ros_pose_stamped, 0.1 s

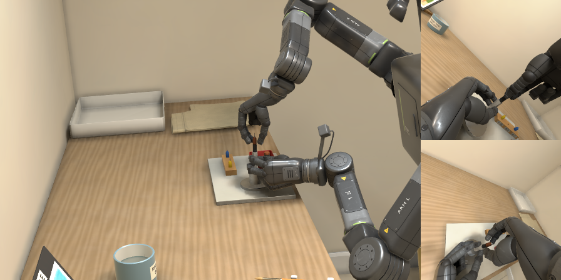R 467 -120 140, 0 0 -100, 82 -57 0, 14, tips 15 32 124, 24 62 125, 7 61 126, -10 40 65, -21 39 59. L 466 -114 83, 55 -83 -9, -83 -55 0, 6, tips 15 -35 124, 24 -56 126, 5 -57 125, -10 -43 56, -22 -42 51. Base. Camera 558 1551 741, 1 -94 -34, -100 1 -6
right_pose: {position: {x: 0.4668, y: -0.1196, z: 0.1401}, orientation: {x: -0.886, y: -0.463, z: 0.001, w: 0.001}}
right_gripper: {position: 0.0141}
right_thumb: {thumb_x: 0.0150, thumb_y: 0.0324, thumb_z: 0.1240}
right_index: {index_x: 0.0238, index_y: 0.0617, index_z: 0.1251}
right_middle: {middle_x: 0.0066, middle_y: 0.0613, middle_z: 0.1255}
right_ring: {ring_x: -0.0096, ring_y: 0.0401, ring_z: 0.0654}
right_little: {little_x: -0.0212, little_y: 0.0386, little_z: 0.0590}
left_pose: {position: {x: 0.4664, y: -0.1144, z: 0.0826}, orientation: {x: 0.650, y: -0.350, z: 0.595, w: 0.318}}
left_gripper: {position: 0.0063}
left_thumb: {thumb_x: 0.0152, thumb_y: -0.0352, thumb_z: 0.1242}
left_index: {index_x: 0.0241, index_y: -0.0561, index_z: 0.1259}
left_middle: {middle_x: 0.0054, middle_y: -0.0569, middle_z: 0.1252}
left_ring: {ring_x: -0.0103, ring_y: -0.0428, ring_z: 0.0558}
left_little: {little_x: -0.0221, little_y: -0.0422, little_z: 0.0507}
base: {forward: 0.0000, left: 0.0000, turn_left: 0.000}

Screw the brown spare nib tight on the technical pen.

right_pose: {position: {x: 0.4662, y: -0.1209, z: 0.1402}, orientation: {x: -0.736, y: -0.677, z: 0.002, w: 0.001}}
right_gripper: {position: 0.0143}
right_thumb: {thumb_x: 0.0150, thumb_y: 0.0330, thumb_z: 0.1240}
right_index: {index_x: 0.0234, index_y: 0.0619, index_z: 0.1251}
right_middle: {middle_x: 0.0066, middle_y: 0.0620, middle_z: 0.1257}
right_ring: {ring_x: -0.0096, ring_y: 0.0402, ring_z: 0.0657}
right_little: {little_x: -0.0208, little_y: 0.0386, little_z: 0.0588}
left_pose: {position: {x: 0.4665, y: -0.1145, z: 0.0824}, orientation: {x: 0.650, y: -0.350, z: 0.595, w: 0.318}}
left_gripper: {position: 0.0000}
left_thumb: {thumb_x: 0.0172, thumb_y: -0.0562, thumb_z: 0.1162}
left_index: {index_x: 0.0212, index_y: -0.0432, index_z: 0.1207}
left_middle: {middle_x: 0.0053, middle_y: -0.0483, middle_z: 0.1215}
left_ring: {ring_x: -0.0107, ring_y: -0.0423, ring_z: 0.0557}
left_little: {little_x: -0.0214, little_y: -0.0414, little_z: 0.0514}
